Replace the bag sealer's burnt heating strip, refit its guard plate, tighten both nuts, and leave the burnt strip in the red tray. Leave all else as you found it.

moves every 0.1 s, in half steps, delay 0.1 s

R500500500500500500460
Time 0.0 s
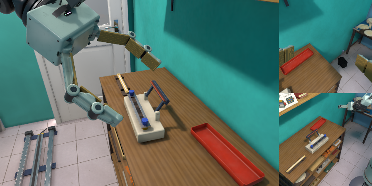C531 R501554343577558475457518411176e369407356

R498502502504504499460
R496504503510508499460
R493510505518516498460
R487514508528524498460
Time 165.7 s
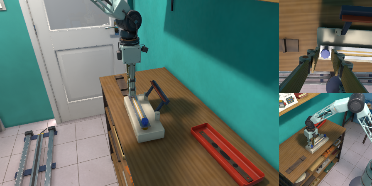C531 R487627471500600500526500403038e413472413

R500500500500482500500
R500500500
R500500500500502500462
hold
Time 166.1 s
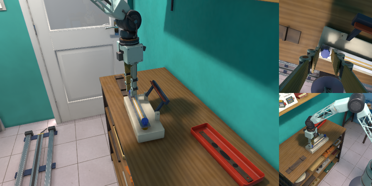C531 R487627471500600500546500411038e413472413

R500500500500500500500
hold
hold
hold
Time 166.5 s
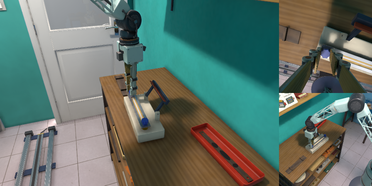C531 R487627471500600500546500411028e413472413

R500500500500502500500
R500500500500524500500
R500500500500552500500
R500500500500570500500
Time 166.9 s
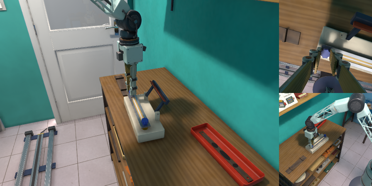C531 R487627471500600500539500408027e413472413

R500500500500578500500
R500500500500580500500
R500500500500580500500
R500500500500580500500
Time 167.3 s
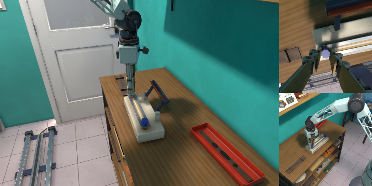C531 R487627471500600500483500401027e413472413

R500500500500580500500
R500500500500580500500
R500500500500580500500
R500500498500580500500
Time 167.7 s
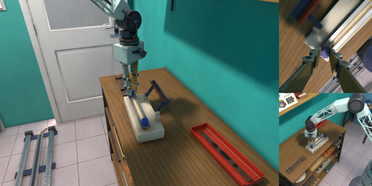C531 R487627471500600500430500429027e413472413

R500500498500580500500
R500500498500580500500
R500500500500580500500
R500500498500580500500
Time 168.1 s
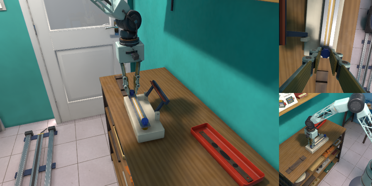C531 R487627471500600500402500482027e413472413

R500500498500580500500
R500500498500580500500
R500500498500580500500
R500500498500580500500
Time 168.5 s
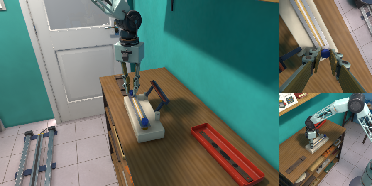C531 R487627471500600500409500542027e413472413

R500500498500580500500
R500500498500580500500
R500500498500582500500
R500500500500580500500
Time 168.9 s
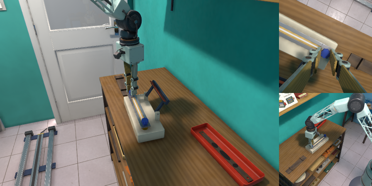C531 R487627471500600500450500586027e413472413

R500500500500580500500
R500500500500580500500
R500500500500580500500
R500500500500580500500
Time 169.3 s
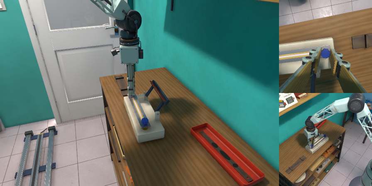C531 R487627471500600500508500600027e413472413

R500500500500580500500
R500500500500580500500
R500500500500580500500
R500500500500580500500
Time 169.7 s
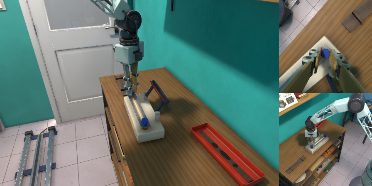C531 R487627471500600500564500577027e413472413

R500500500500580500500
R500500500500580500500
R500500500500580500500
R500500500500580500500
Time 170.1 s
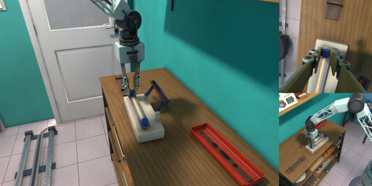C531 R487627471500600500597500526027e413472413

R500500500500580500500
R500500500500580500500
R500500500500576500500
R500500500500572500500
